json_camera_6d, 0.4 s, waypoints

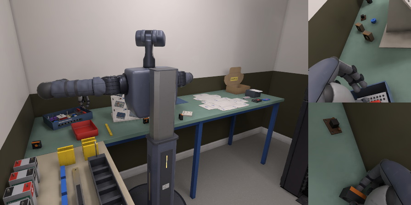R -23 -38 1762, 16 96 25, -92 5 38, 9, tips 15 29 124, 15 63 126, 6 44 74, -10 40 66, -22 39 59. L -529 28 1357, 16 96 22, -50 27 -82, 16, tips 15 -32 125, 24 -62 125, 6 -62 125, -10 -40 66, -21 -40 59. Base. Camera 547, 1 -95 -31
{"right": {"position": [-0.023, -0.038, 1.762], "rotation": [-0.348, 0.286, -0.893, -0.925, 0.053, 0.377], "gripper": 0.009, "thumb": [0.015, 0.029, 0.124], "index": [0.015, 0.063, 0.126], "middle": [0.006, 0.044, 0.074], "ring": [-0.010, 0.040, 0.066], "little": [-0.022, 0.039, 0.059]}, "left": {"position": [-0.529, 0.028, 1.357], "rotation": [0.854, -0.019, -0.520, -0.496, 0.274, -0.824], "gripper": 0.016, "thumb": [0.015, -0.032, 0.125], "index": [0.024, -0.062, 0.125], "middle": [0.006, -0.062, 0.125], "ring": [-0.010, -0.040, 0.066], "little": [-0.021, -0.040, 0.059]}, "base": [0.000, 0.000, 0.000]}

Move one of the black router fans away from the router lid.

{"right": {"position": [-0.023, -0.038, 1.762], "rotation": [-0.348, 0.286, -0.893, -0.924, 0.053, 0.378], "gripper": 0.000, "thumb": [0.016, 0.039, 0.122], "index": [0.017, 0.052, 0.122], "middle": [0.006, 0.044, 0.071], "ring": [-0.010, 0.040, 0.063], "little": [-0.021, 0.039, 0.056]}, "left": {"position": [-0.529, 0.028, 1.357], "rotation": [0.854, -0.019, -0.520, -0.496, 0.274, -0.824], "gripper": 0.016, "thumb": [0.015, -0.032, 0.125], "index": [0.024, -0.062, 0.125], "middle": [0.007, -0.062, 0.125], "ring": [-0.010, -0.041, 0.065], "little": [-0.021, -0.040, 0.059]}, "base": [0.000, 0.000, 0.000]}
